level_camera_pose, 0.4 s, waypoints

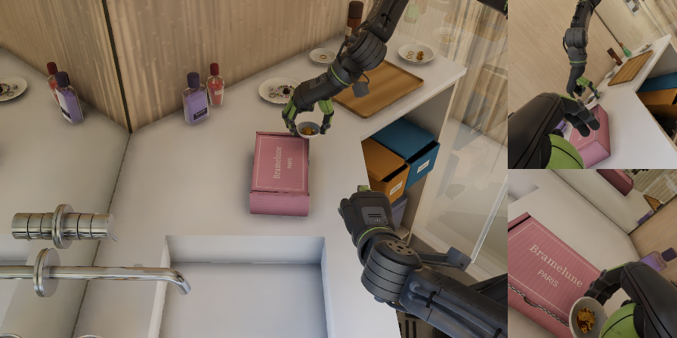R 121 758 948, -1 100 0, -100 -1 3, 47, tips 15 14 124, 24 76 125, 6 76 125, -10 41 61, -21 40 55. L 192 698 606, -1 88 47, 0 48 -88, 49, tips 15 -15 124, 24 -79 125, 6 -79 125, -10 -40 66, -21 -39 60. Base. Camera 1715, 0 68 73, 100 0 0
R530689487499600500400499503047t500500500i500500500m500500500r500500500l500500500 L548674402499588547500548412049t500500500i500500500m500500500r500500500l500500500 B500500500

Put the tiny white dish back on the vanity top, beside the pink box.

R542691467500600500400500503031t500508499i500496499m500496499r500501497l500501498 L548674401l501500500
